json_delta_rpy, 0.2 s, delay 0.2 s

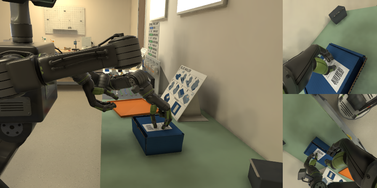R 332 26 203, 96 6 -26, -25 -8 -96, 17, tips 15 31 125, 21 62 125, 4 63 125, -13 63 122, -28 65 109. L 530 24 94, 2 -4 -100, -90 43 -3, 18, tips 19 -29 125, 24 -62 126, 7 -62 126, -10 -40 66, -22 -40 59. Base. Camera 274 -841 473, 19 95 -26, 98 -18 4

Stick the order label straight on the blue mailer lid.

{"left": {"position": {"x": -6.7, "y": 18.2, "z": 0.2}, "rotation": {"roll": -0.1, "pitch": -0.5, "yaw": -0.1}, "grip": 0.15, "thumb": {"thumb_x": -1.2, "thumb_y": 0.0, "thumb_z": -0.3}}}
